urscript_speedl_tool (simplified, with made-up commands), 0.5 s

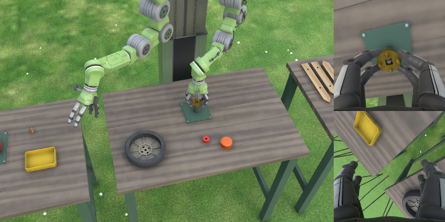R -391 1409 1108, -28 88 -37, 47 47 75, 126, tips 18 -74 147, 18 74 147, -18 74 147, -18 -74 147. L 150 1517 1298, 0 100 -1, -100 0 1, 31, tips 19 23 146, 18 -25 146, -18 -26 146, -18 24 146. Base. Camera 1593, 0 77 63, 100 0 0

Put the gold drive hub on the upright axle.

right: speedl(in_tool([0.000, 0.000, 0.000, 0.00, 0.00, 0.00]), a=5)
right: rq_move(0)
right: set_thumb([0.000, 0.000, 0.000])
right: set_index([0.000, 0.000, 0.000])
right: set_middle([0.000, 0.000, 0.000])
right: set_ring([0.000, 0.000, 0.000])
left: speedl(in_tool([0.000, -0.001, 0.024, 0.00, 0.00, 0.00]), a=5)
left: rq_move(221)
left: set_thumb([0.000, 0.000, 0.000])
left: set_index([0.000, 0.000, 0.000])
left: set_middle([0.000, 0.000, 0.000])
left: set_ring([0.000, 0.000, 0.000])
set_base([0.000, 0.000, 0.000])
